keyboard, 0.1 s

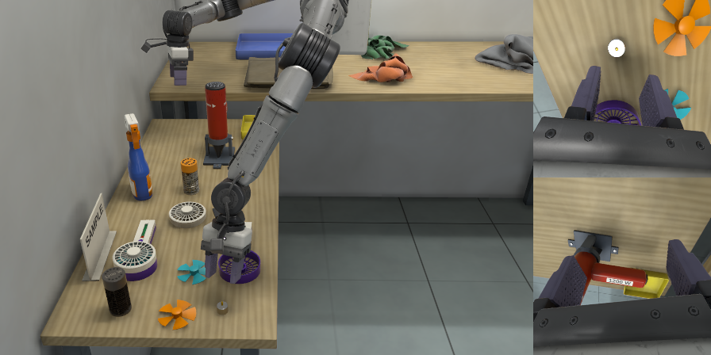R -294 587 1623, -7 99 -10, -28 8 96, 94. L -100 752 857, -12 94 -33, -94 0 34, 47. Base. Camera 830, 0 51 86, 100 1 0

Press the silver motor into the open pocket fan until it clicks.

L> a2 f4 s12 e1
